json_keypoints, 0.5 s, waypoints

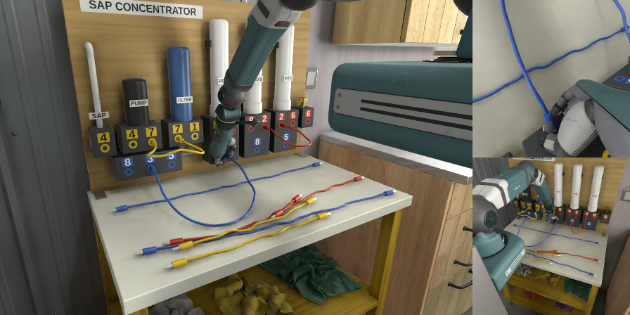R 737 -4 68, 47 -56 -69, -3 77 -64, 2, tips 18 35 106, 18 58 108, 6 45 63. Camera -136 478 404, 82 -48 -32, -51 -86 1
{"arm": {"points": [680.6, 63.0, 150.5, 736.9, -12.3, 75.2, 736.4, 4.6, 61.1], "thumb": [18.4, 34.6, 106.3], "index": [18.3, 58.2, 107.9], "middle": [6.4, 44.9, 62.8]}}

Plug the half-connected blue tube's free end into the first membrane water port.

{"arm": {"points": [672.0, 62.9, 150.7, 728.6, -13.1, 76.0, 728.0, 6.1, 60.1], "thumb": [18.4, 31.5, 106.3], "index": [17.8, 61.3, 108.0], "middle": [6.5, 44.9, 62.7]}}
